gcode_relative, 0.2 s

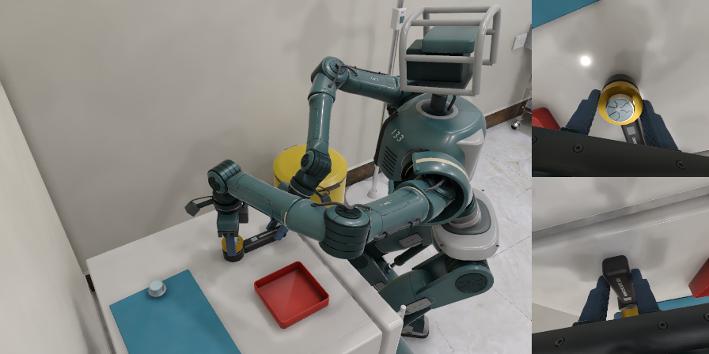R 410 249 24, 45 37 -82, -64 77 0, 30. L 503 326 48, 0 0 -100, 18 -98 0, 53. Base. Camera 242 1095 892, 17 -76 -62, -98 -19 -3

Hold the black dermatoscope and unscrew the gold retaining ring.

T1 G91 G1 X0.0 Y0.0 Z0.0 A0.0 B0.0 C0.0 S15.9
T2 G91 G1 X-0.3 Y0.1 Z0.0 A0.0 B-0.2 C24.1 S42.0
